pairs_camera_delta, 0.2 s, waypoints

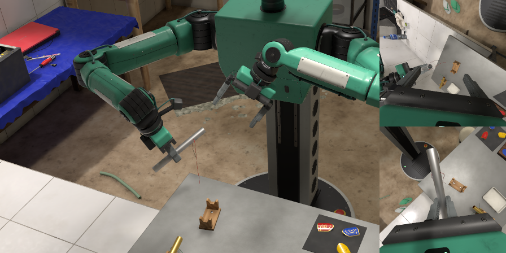R -43 80 1615, 46 64 62, 44 44 -78, 17. L 125 -41 1602, -50 72 48, 85 52 11, 110. Camera 1210, -11 -80 -59

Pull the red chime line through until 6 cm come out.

R: position x=+8 y=+12 z=+1 rotation rx=-4.7 ry=-13.5 rz=+0.7 grip=-17 | L: position x=+35 y=+9 z=-18 rotation rx=+0.6 ry=+3.1 rz=-4.4 grip=+1
